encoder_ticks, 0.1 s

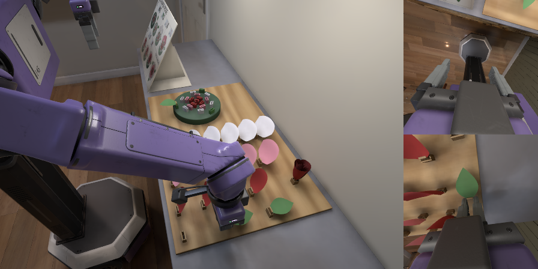R joints 136 55 7 85 -39 -60 17, 499 -511 44, 4 0 -100, -4 -100 0, 14. L joints 160 40 58 139 -16 -84 99, 271 106 257, 0 0 -100, 0 -100 0, 94. Torso joints 761. Base. Camera 387 -716 557, 21 68 -71, 95 -30 -1
3590,2674,2123,3011,1608,1362,2247,14,3868,2506,2707,3633,1864,1091,3174,94,761,0,0,2048

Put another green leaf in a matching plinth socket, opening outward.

3666,2675,2104,3036,1614,1311,2271,10,3867,2506,2706,3634,1862,1093,3174,94,762,0,0,2048
